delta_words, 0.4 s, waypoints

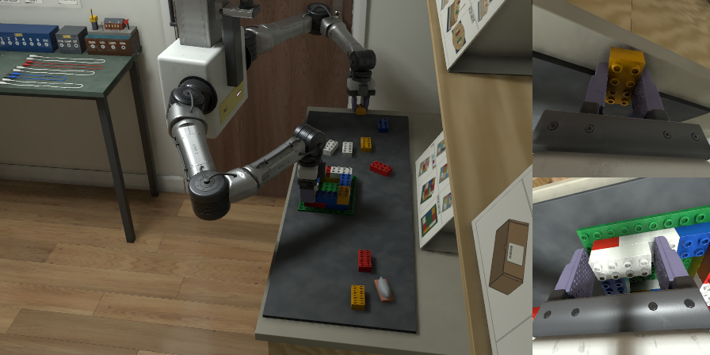R 89 1067 1433, 0 100 0, 18 0 98, 70. L 307 1093 1970, -2 98 -18, 100 4 6, 30. Base. Camera 1119, -2 58 82, 100 3 0

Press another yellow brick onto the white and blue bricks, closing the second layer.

R left 4 up 34 near 5 tipaway 0 L left 1 up 37 near 3 close 9
